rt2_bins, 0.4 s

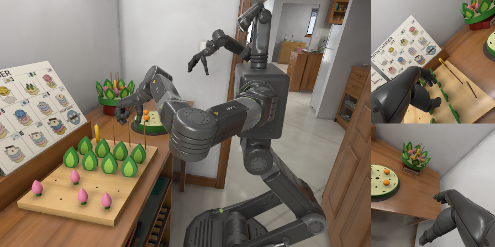R 283 -412 273, 0 0 -100, 93 -37 0, 96, tips 15 -12 123, 21 106 124, 4 106 125, -13 107 122, -28 104 102. L 483 190 179, 10 -3 -99, -98 18 -10, 36, tips 15 -21 125, 24 -72 125, 6 -73 126, -10 -40 66, -22 -40 59. Base. Camera 186 954 536, 10 -91 -40, -99 -13 5

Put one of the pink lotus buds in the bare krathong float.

0 127 129 128 128 128 128 0 128 128 128 128 128 128 128 128 128 128 128 128 128 128 128 119 221 123 130 136 97 158 128 128 128 128 128 128 128 128 128 128 128 128 128 128 128 128 128 128
